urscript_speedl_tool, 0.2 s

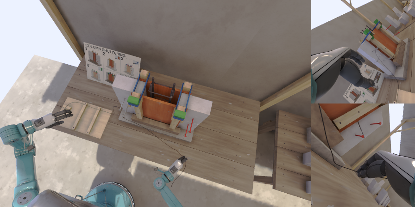R 208 1130 51, 65 62 44, 41 -77 49, 0, tips 15 45 125, 22 51 126, 4 47 125. L -446 840 235, 41 82 40, -74 56 -37, 66, tips 15 -6 125, 21 -87 126, 4 -87 126. Base. Camera 1203, 2 93 36, 100 -2 0

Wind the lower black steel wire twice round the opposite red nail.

speedl(in_tool([-0.016, 0.132, -0.027, -0.30, 0.23, -0.07]), a=5) # right
rq_move(255) # right
set_thumb([0.005, 0.033, -0.010]) # right
set_index([-0.005, -0.017, -0.006]) # right
set_middle([0.003, -0.008, -0.001]) # right
speedl(in_tool([0.000, 0.000, 0.000, 0.00, 0.00, 0.00]), a=5) # left
rq_move(79) # left
set_thumb([0.000, 0.000, 0.000]) # left
set_index([0.000, 0.000, 0.000]) # left
set_middle([0.000, 0.000, 0.000]) # left
set_base([0.000, 0.000, 0.00])
